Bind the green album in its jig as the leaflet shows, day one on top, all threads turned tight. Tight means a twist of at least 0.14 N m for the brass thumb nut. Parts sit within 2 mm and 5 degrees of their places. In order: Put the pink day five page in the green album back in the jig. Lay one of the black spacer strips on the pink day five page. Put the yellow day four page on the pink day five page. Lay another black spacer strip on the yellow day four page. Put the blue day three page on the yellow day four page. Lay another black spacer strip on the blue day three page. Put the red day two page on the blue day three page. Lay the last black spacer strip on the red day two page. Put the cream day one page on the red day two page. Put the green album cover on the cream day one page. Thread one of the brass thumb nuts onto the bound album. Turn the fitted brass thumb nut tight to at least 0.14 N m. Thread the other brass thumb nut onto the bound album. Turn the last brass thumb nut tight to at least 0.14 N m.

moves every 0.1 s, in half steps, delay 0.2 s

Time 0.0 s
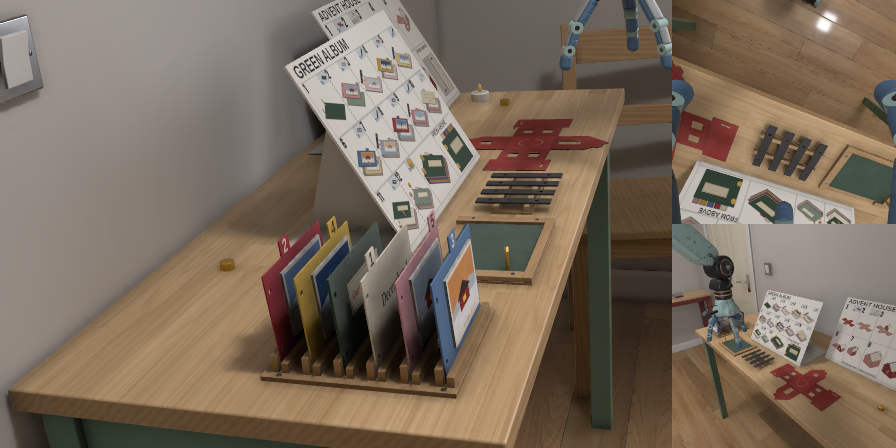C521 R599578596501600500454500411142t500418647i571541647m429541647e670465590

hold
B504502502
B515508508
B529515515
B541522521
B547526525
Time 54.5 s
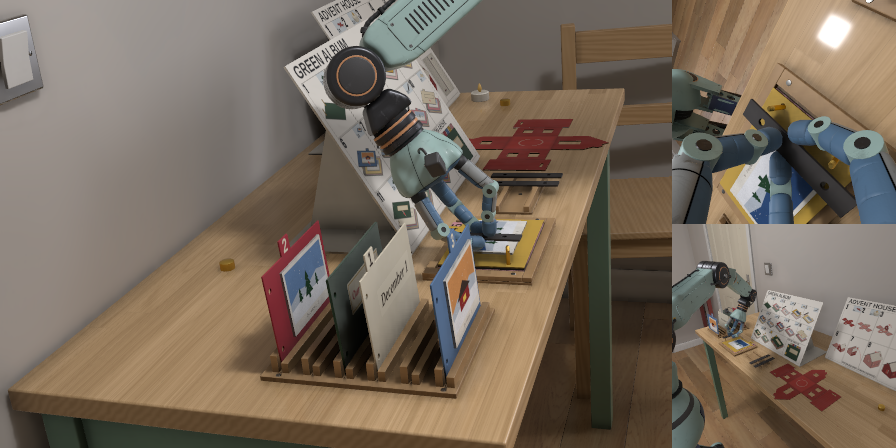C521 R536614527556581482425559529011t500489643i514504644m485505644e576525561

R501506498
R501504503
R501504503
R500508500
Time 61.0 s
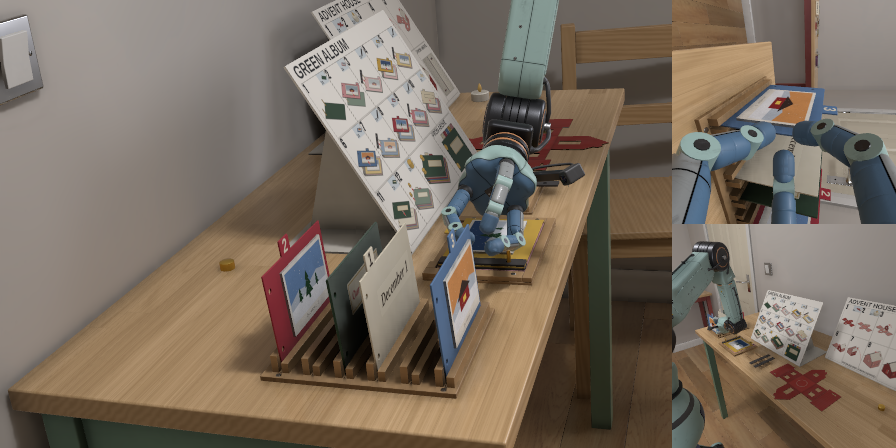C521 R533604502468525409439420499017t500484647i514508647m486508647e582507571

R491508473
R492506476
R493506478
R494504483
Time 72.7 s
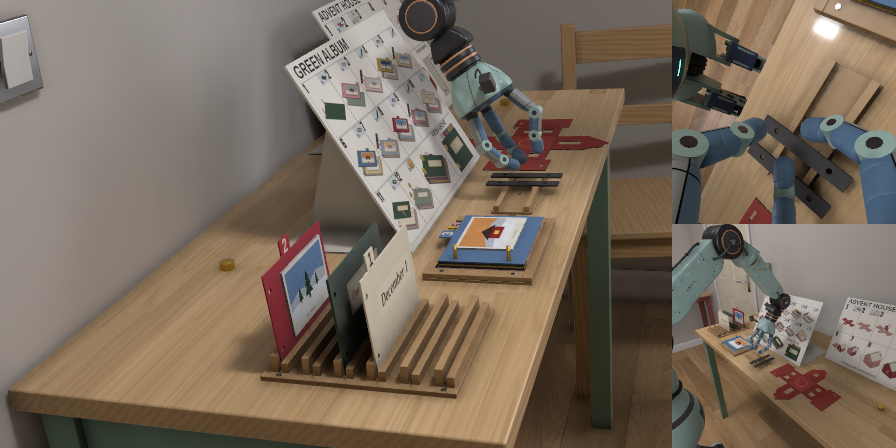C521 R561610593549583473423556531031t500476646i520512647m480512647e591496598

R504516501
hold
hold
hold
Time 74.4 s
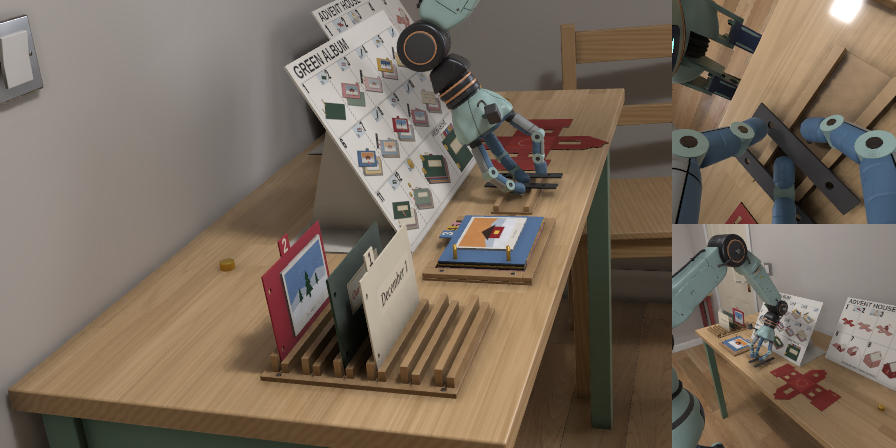C521 R562619592554582480423557528031t500476646i520512647m480512647e586503596

R500510500t500505500i495497500m505497500
R500506500t500503500i498499499m502499499
R501502503t500504499i494497498m506497498
R503502503t500508497i490494495m511494495
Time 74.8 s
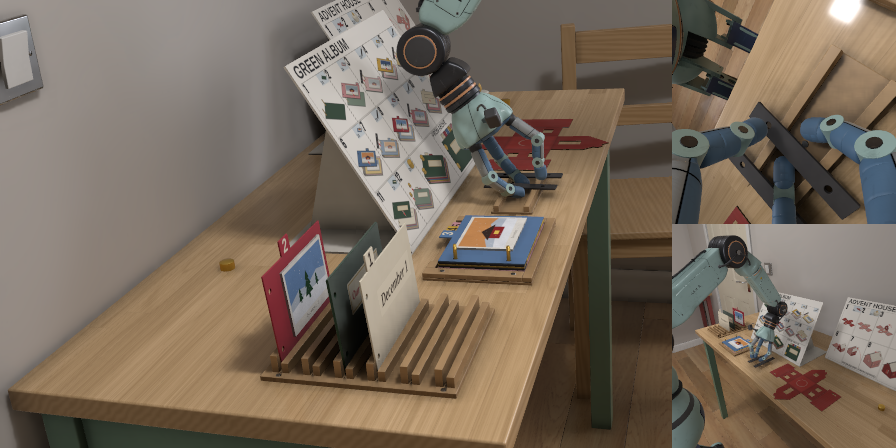C521 R562620591554582480423557528029t500477646i520511647m480511647e585504596

R501500503t500509496i488493494m512493494
R499500502i490495495
Ri490497496m510497496
Rt500501500
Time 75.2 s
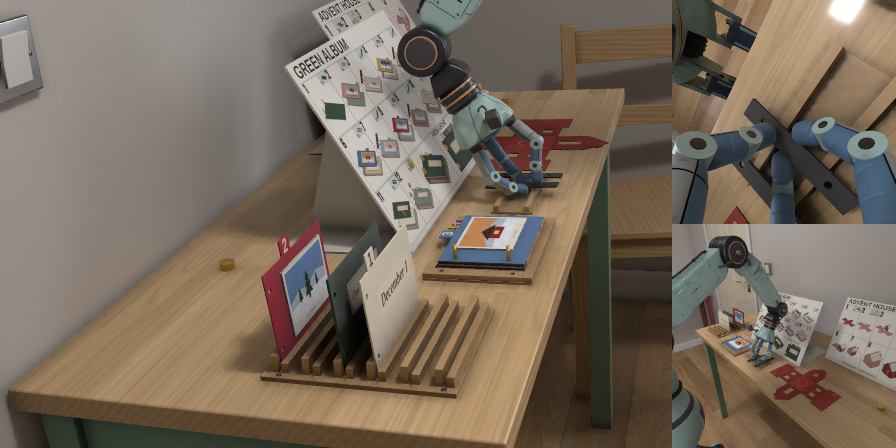C521 R562621592554582480423557528015t500486644i515506644m485506645e585504596

hold
R500498500
R499488497
R497478490
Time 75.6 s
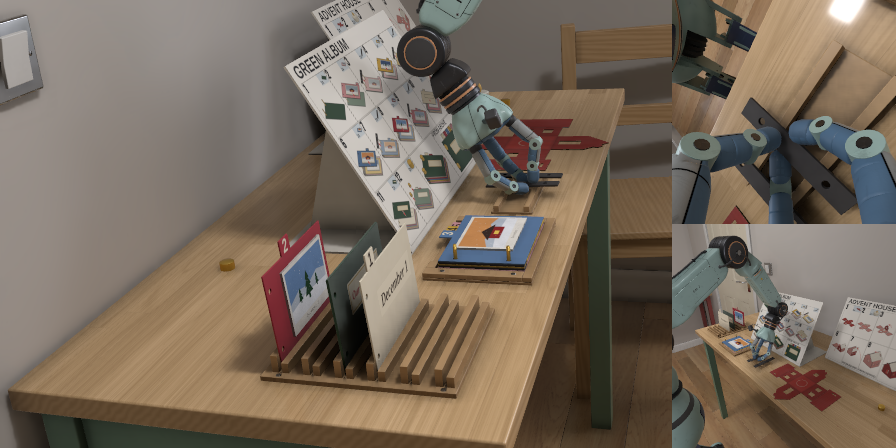C521 R562621592554582480423557528012t500489643i515505644m486505645e585504596

R490466475
R482458457
R472464438
R465476424
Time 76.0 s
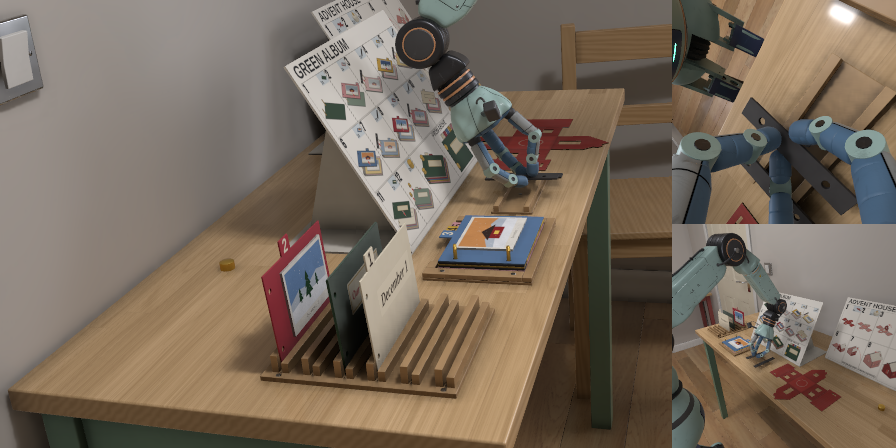C521 R561616589553582480423557528012t500489643i515505644m486505645e587501594

R459488418
R456496414
R455500412
R454502414
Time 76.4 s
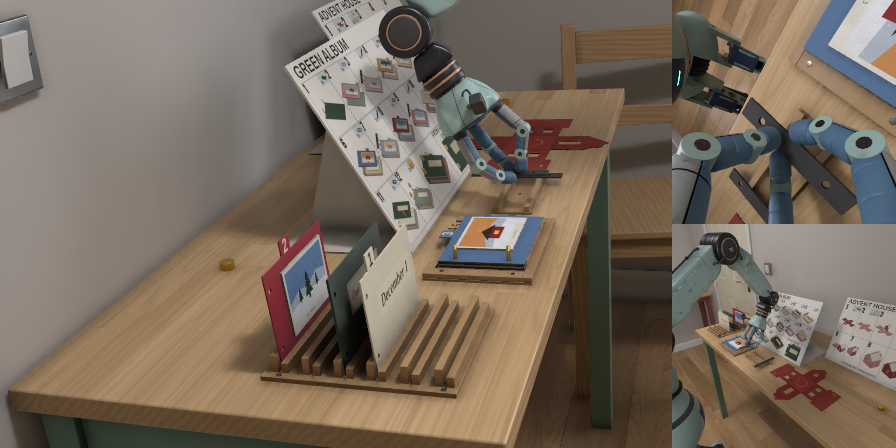C521 R555611576553582480423557528012t500489643i515505644m486505645e585501586

R454502414
R457504417
R460506420
R467508429
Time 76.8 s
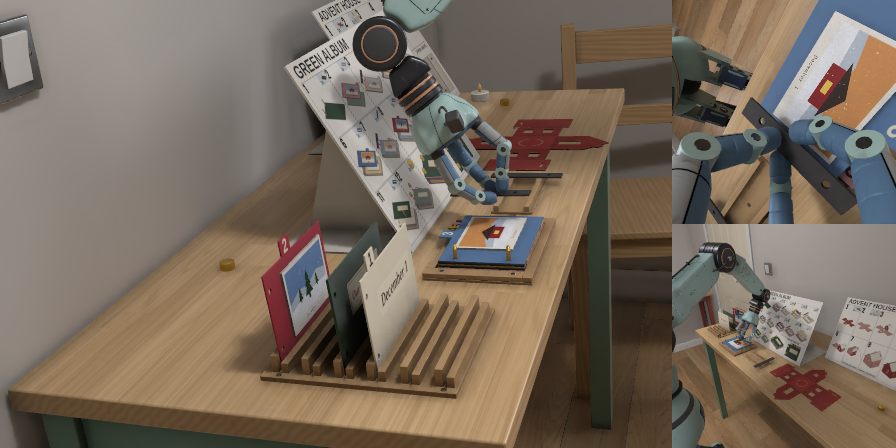C521 R543611555554582480423557528012t500489643i515505644m486505645e581509576

R475510443
R483510459
R493506480
hold
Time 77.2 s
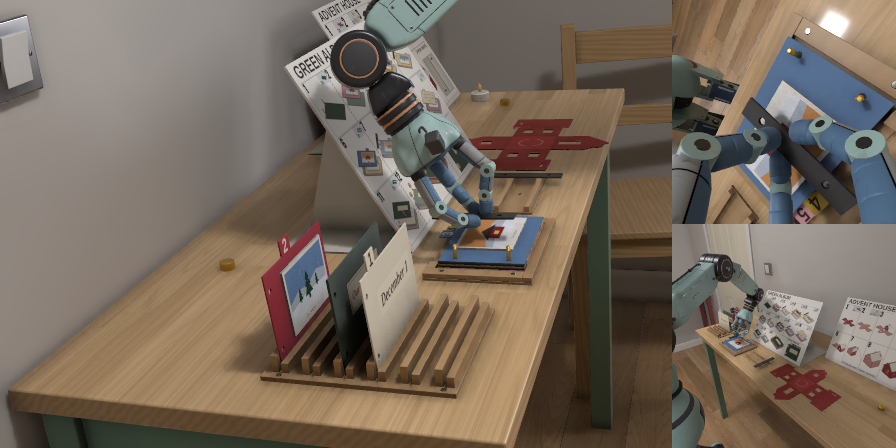C521 R536612540554582480423557528012t500489643i515505644m486505645e577518568

hold
hold
hold
R501502475502498501500
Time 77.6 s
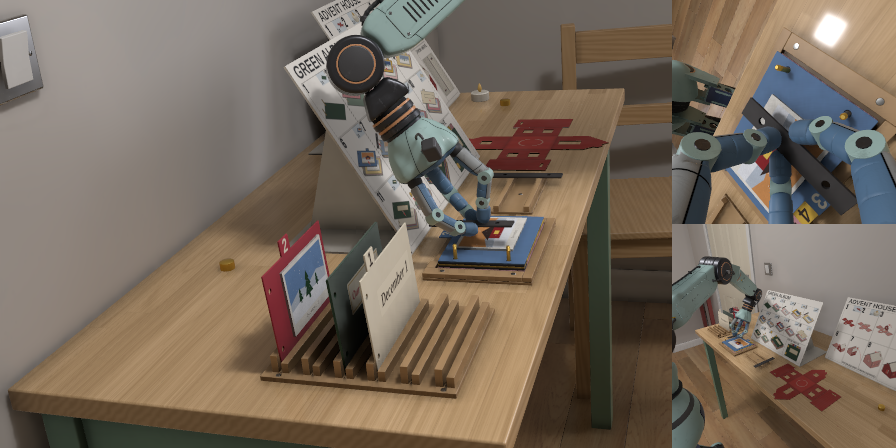C521 R535613537554582480423557528012t500489643i515505644m486505645e576520567

R504504450501496503500
R506506446503496503500
R503504458503496503500
R502504473
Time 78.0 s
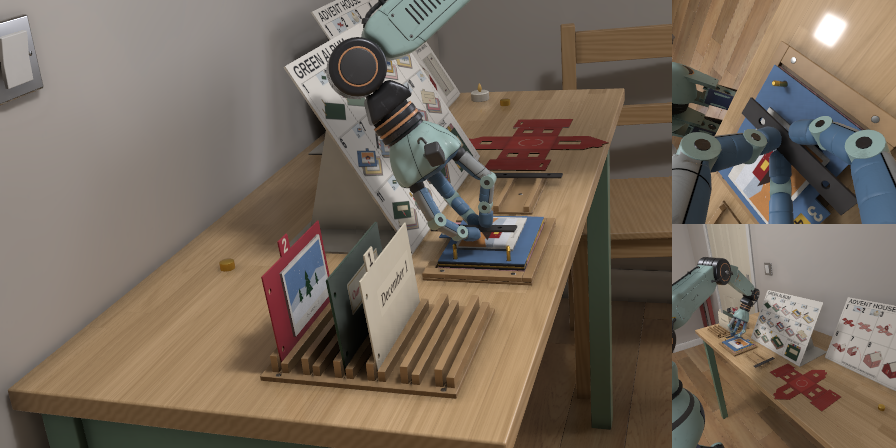C521 R536614532553583481422556528012t500489643i515505644m486505645e576521564

R502504484499498502500
R500506494
R500506500
R501506503
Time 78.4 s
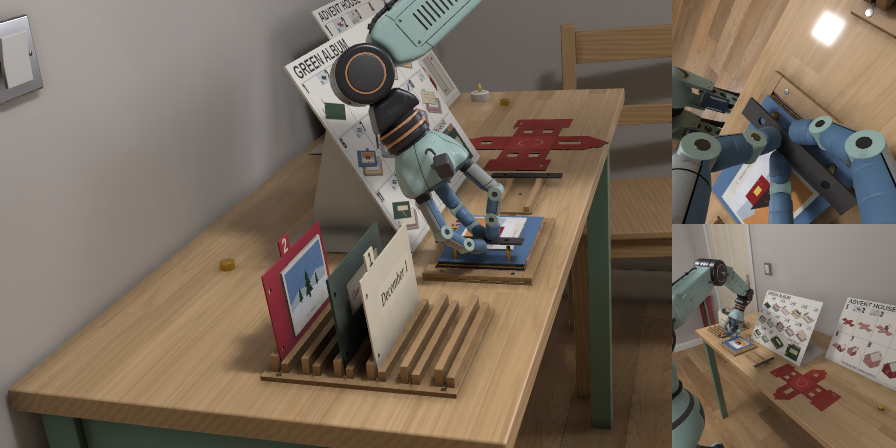C521 R536615526552584484421555527012t500489643i515505644m486505645e577522560

R502506501
R502508501
R500510500
R500512500
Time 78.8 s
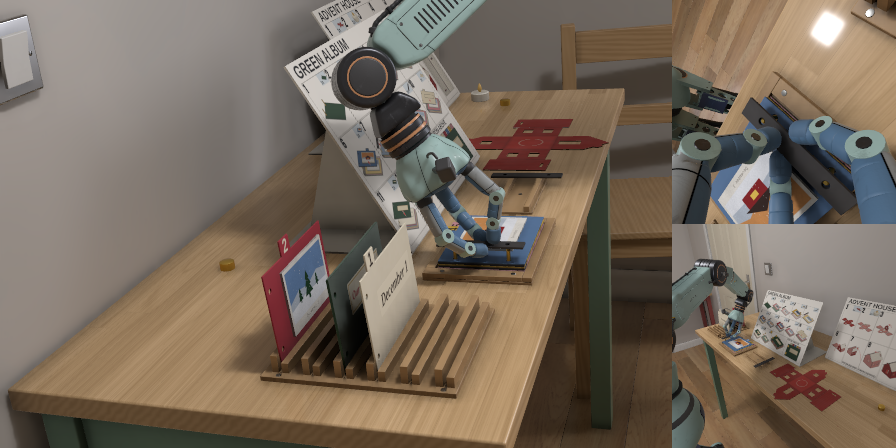C521 R536616526552584484420555526012t500489643i515505644m486505645e577522560

R500512500
R500508500
hold
hold
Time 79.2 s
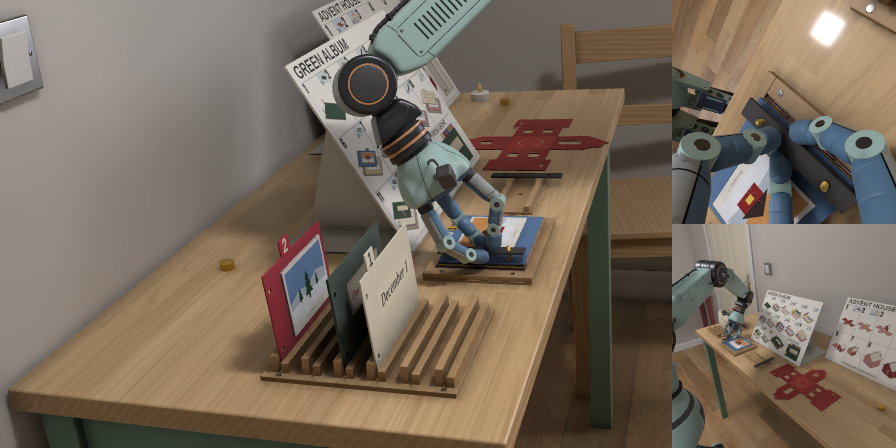C521 R536618526552584484421555526012t500489643i515505645m485505645e576524559

hold
Rt500497501i494500498m505501498
Rt500490503i502505501m498505501
Rt500486504i507508502m492508502
Ri507508502m492509503
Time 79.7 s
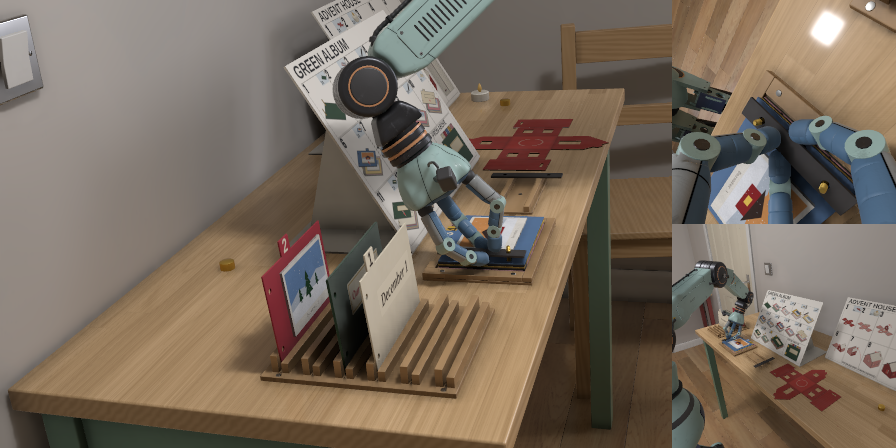C521 R536619526552584484420555526013t500487643i515505645m485504644e576524559

Ri506506501m491510503
Rt500494501i503502500m492510503
Rt500494501m492511503
Rt500493501m492512503
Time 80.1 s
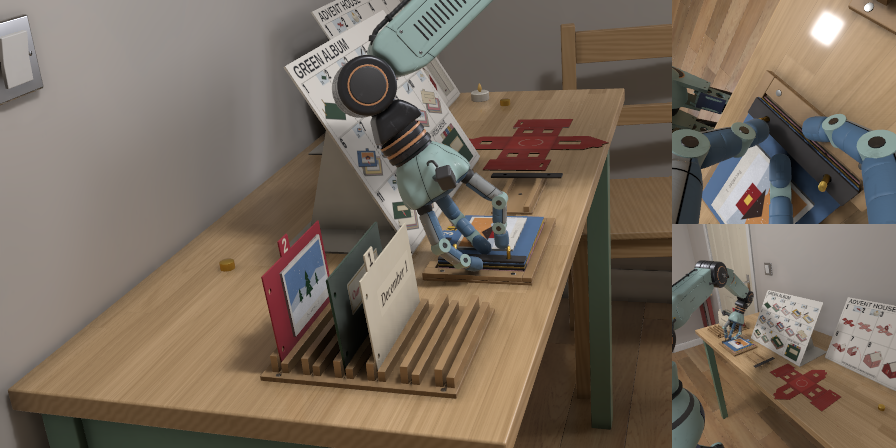C521 R536618526552584484420555526029t500478646i522513647m481507645e576524559

Rt500493502m492512503
Rt500493502m492513504
R502504501t500495502m492513504
Rt500502500
Rm491513504
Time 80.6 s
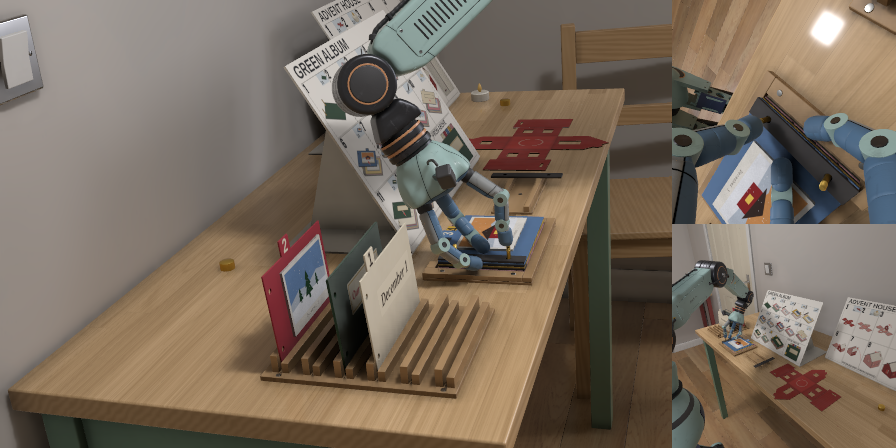C521 R536618526552584484420554527036t500472647i523513646m479510644e576524559

R500504500
Rm491513505
Rm491513505
R499504502m491513504
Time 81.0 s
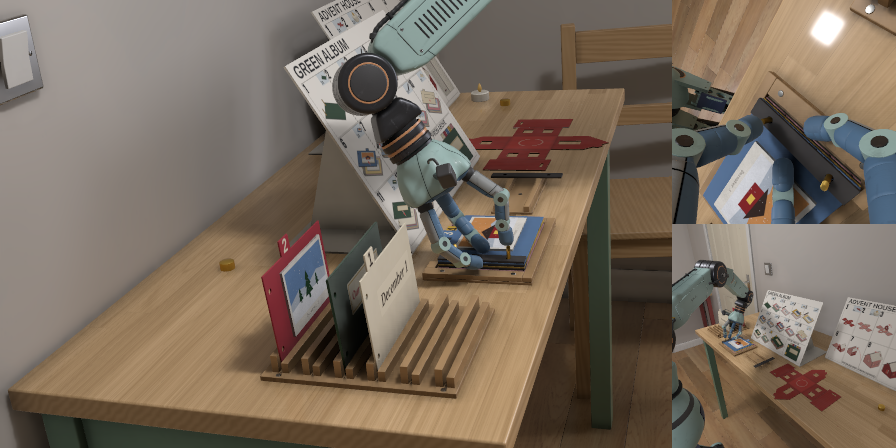C521 R536617525552584484420555527036t500473647i523513646m479511645e576523559

R499502502
R499494502t500501500m490513504
R499486502t500506499i495497500m500504502
R497476501497498503500t500506500i492495500m509494500
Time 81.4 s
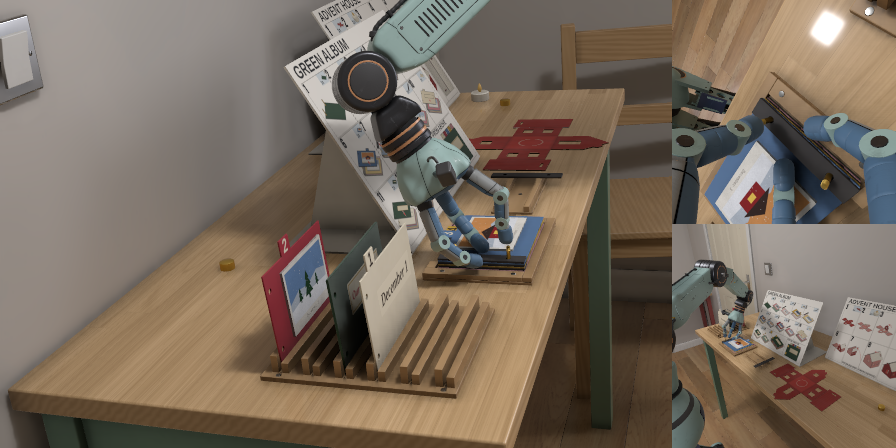C521 R536617525552584484420554527036t500473647i523513646m478513646e577523559

R494468500494498510500t500505500i496498500m508491498
R486468497490496522500t500505500i496498500m508492498
R478474496483494532500t500503499i496498499m506495497
R472480496478492541500t500511495i485491493m516490492
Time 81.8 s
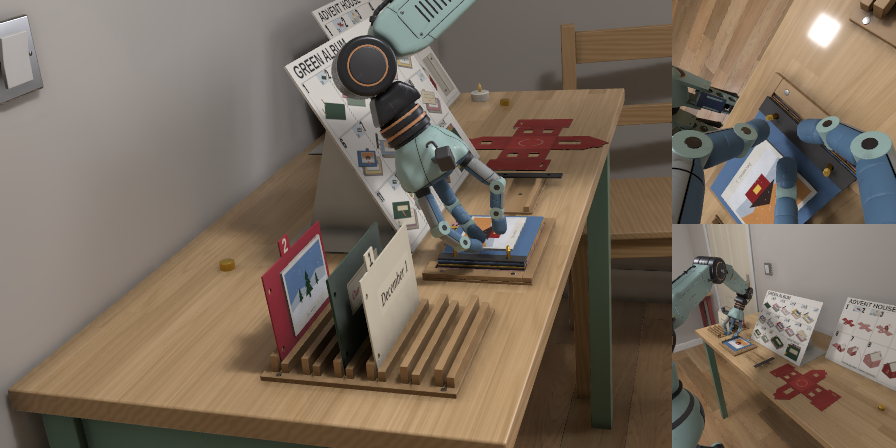C521 R535612525549585482418552525027t500479647i517510646m481513648e578518560

R470484495476492545500t500504498i495497498m506496497
R468488494476492546500t500510495i489493493m512493493
R468488494476492546500t500497502i502501502m498501502
R468488494476492546500t500503499i495497498m505497498
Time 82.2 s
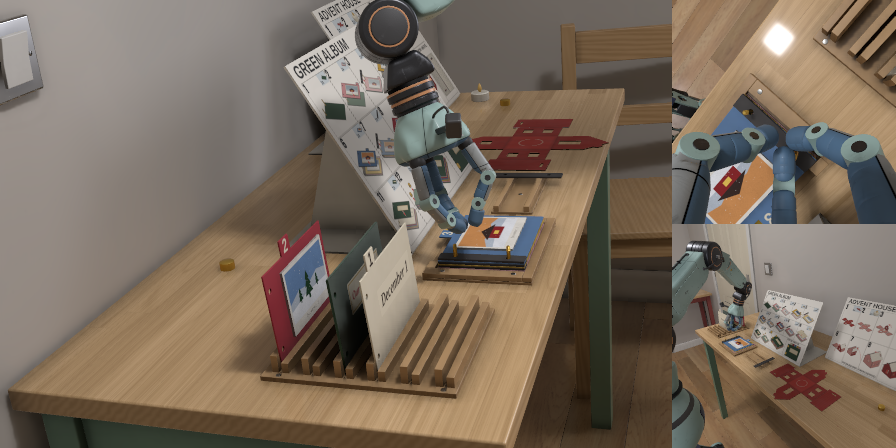C521 R529608524525592471406530514004t500488644i508505643m492505643e585505565

R468488494474490546500t500494504i507505505m492505505
R468488494476490546500
R467488496476492546500
R469490497476492546500i503502501
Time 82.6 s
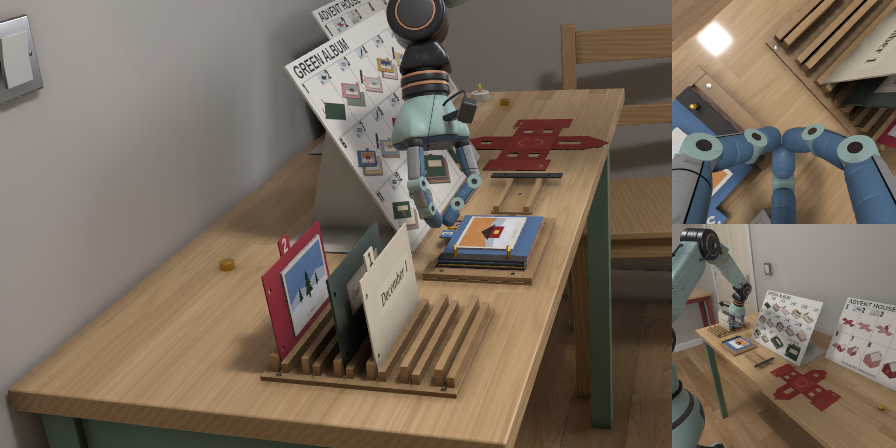C521 R521605522496589454400498505003t500488644i508504643m493504643e590496570

R468490494476490546500
R466490493475490548500
R466492493475492548500
R464492495475492548500
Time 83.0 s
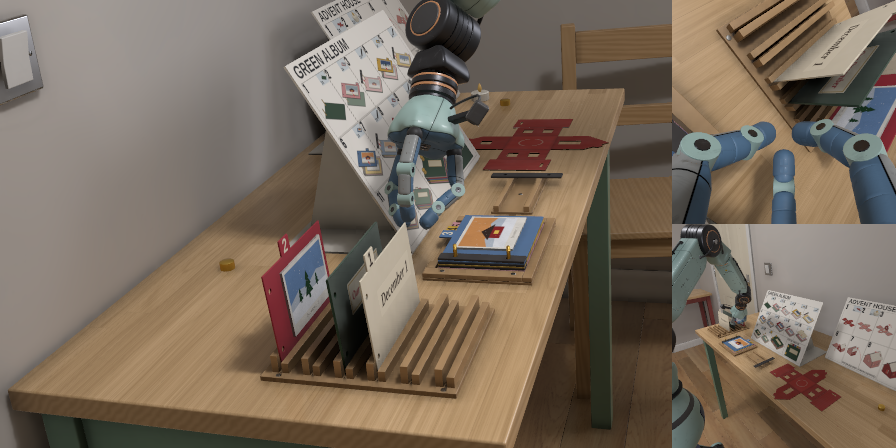C521 R515603521474576440405469502016t500484647i514508647m486508647e591494573

R464490495475492548500
R461490496476492545500
R462494494479494539500
R461500491485496528500
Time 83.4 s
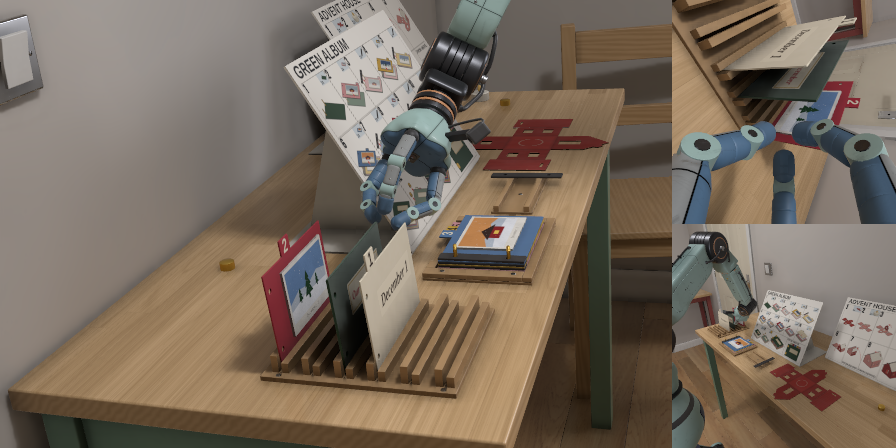C521 R506600519454548425424435505017t500484647i514508647m486508647e586500576

R457502490491496518500
R461504489495498509500
R469506492
R483502494
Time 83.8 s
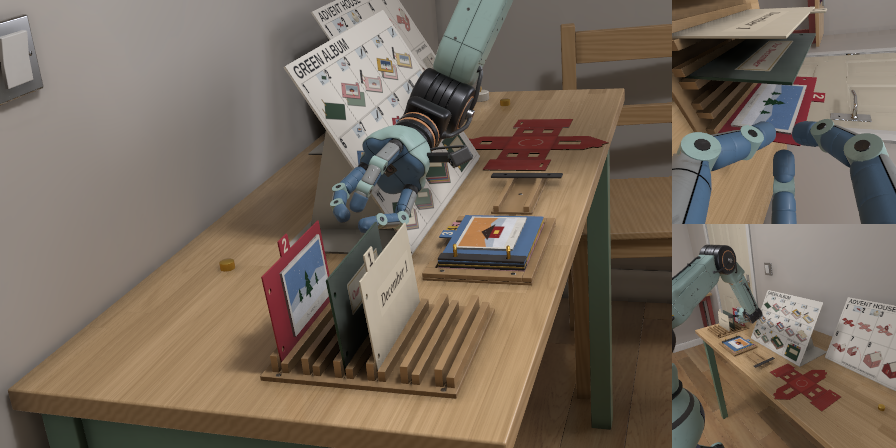C521 R497599517449528418439421511017t500484647i514508647m486508647e579511577

R494500498
R500500500
hold
hold
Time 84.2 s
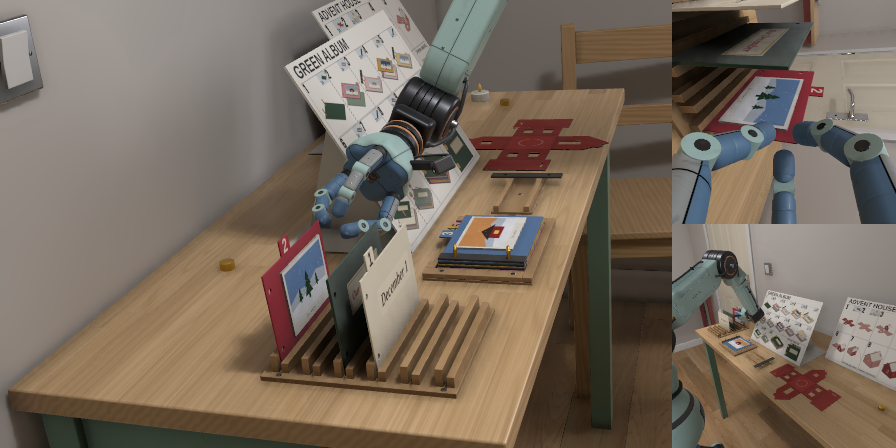C521 R492600516449527418440421512017t500484647i514508647m486508647e578515576

hold
R496506500
R492514499
R489518496
R490518494
R490516488
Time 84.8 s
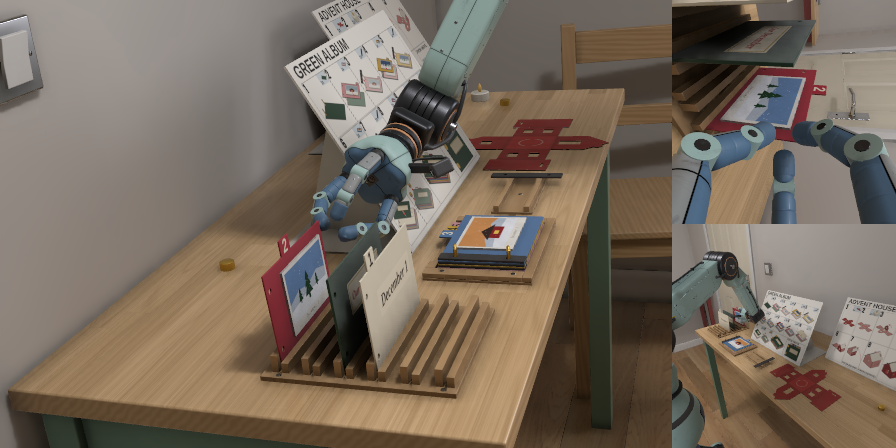C521 R491601516449527418440421512017t500484647i514508647m486508647e577516576

R492514482
R493512480
R492510477
R493510480
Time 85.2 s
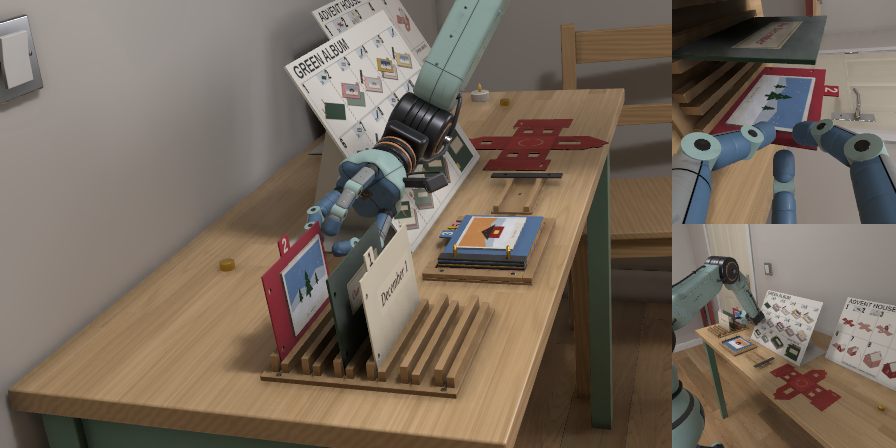C521 R489605513449527418440421512017t500484647i514508647m486508647e575520574

R494510483
hold
R499502497
hold
